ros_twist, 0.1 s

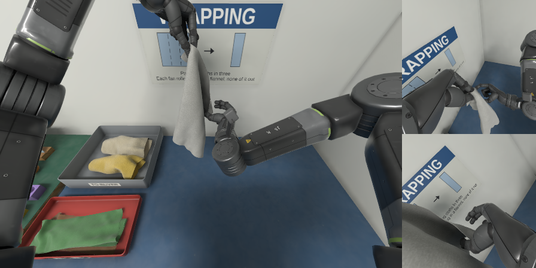R 521 -36 1112, 80 60 -8, 60 -80 0, 44, tips 15 17 124, 24 77 125, 6 76 125, -10 41 66, -21 39 59. L 489 27 1297, -27 -27 -93, -71 70 0, 0, tips 14 -44 125, 25 -48 125, 6 -51 126, -10 -43 56, -22 -42 51. Base. Head 0 42. Camera 94 0 1396, 72 0 -70, 0 -100 0

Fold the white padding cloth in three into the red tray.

right_twist: {linear: {x: 0.020, y: 0.002, z: 0.002}, angular: {x: 0.00, y: -0.01, z: -0.04}}
right_gripper: {position: 0.044}
right_thumb: {thumb_x: 0.000, thumb_y: 0.000, thumb_z: 0.000}
right_index: {index_x: 0.000, index_y: 0.000, index_z: 0.000}
right_middle: {middle_x: 0.000, middle_y: 0.000, middle_z: 0.000}
right_ring: {ring_x: 0.000, ring_y: 0.000, ring_z: 0.000}
right_little: {little_x: 0.000, little_y: 0.000, little_z: 0.000}
left_twist: {linear: {x: 0.000, y: 0.000, z: 0.000}, angular: {x: 0.00, y: 0.00, z: 0.00}}
left_gripper: {position: 0.000}
left_thumb: {thumb_x: 0.000, thumb_y: 0.000, thumb_z: 0.000}
left_index: {index_x: 0.000, index_y: 0.000, index_z: 0.000}
left_middle: {middle_x: 0.000, middle_y: 0.000, middle_z: 0.000}
left_ring: {ring_x: 0.000, ring_y: 0.000, ring_z: 0.000}
left_little: {little_x: 0.000, little_y: 0.000, little_z: 0.000}
cmd_vel: {linear: {x: 0.000, y: 0.000}, angular: {z: 0.00}}
head: {pan: 0.00, tilt: 0.00}
